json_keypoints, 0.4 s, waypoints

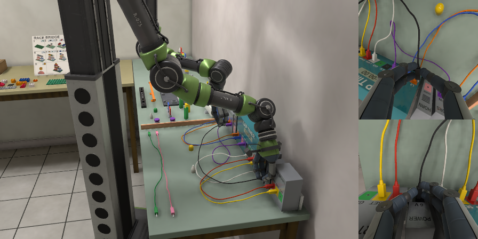R 541 -161 838, -4 4 -100, -51 86 5, 4, tips 0 -9 144, 12 12 147, -12 11 147. L 368 127 891, 20 -19 -96, -54 80 -27, 5, tips 0 11 145, 12 -11 147, -12 -12 146. Base. Camera 432 -1103 1508, -18 88 -44, 98 19 -2
{"right": {"points": [545.5, -165.7, 957.5, 546.9, -171.7, 837.0, 534.7, -151.1, 838.3], "thumb": [0.0, -9.3, 143.9], "index": [11.5, 12.1, 146.8], "middle": [-11.5, 11.4, 147.1]}, "left": {"points": [343.6, 150.2, 1006.8, 360.7, 136.9, 888.0, 374.3, 116.9, 894.9], "thumb": [0.0, 11.3, 144.7], "index": [11.5, -10.5, 146.6], "middle": [-11.5, -11.6, 146.5]}, "base": [0.0, 0.0, 0.000]}

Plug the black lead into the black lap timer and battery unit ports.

{"right": {"points": [542.8, -166.3, 958.5, 543.3, -170.7, 838.2, 532.9, -153.6, 839.2], "thumb": [0.0, 4.9, 136.5], "index": [11.5, -3.2, 140.7], "middle": [-11.5, -4.4, 140.1]}, "left": {"points": [346.9, 151.4, 1006.2, 365.0, 135.9, 888.2, 375.8, 120.0, 893.6], "thumb": [0.0, 3.9, 141.8], "index": [11.5, -3.5, 143.7], "middle": [-11.5, -4.6, 143.6]}, "base": [0.5, 0.1, 0.001]}
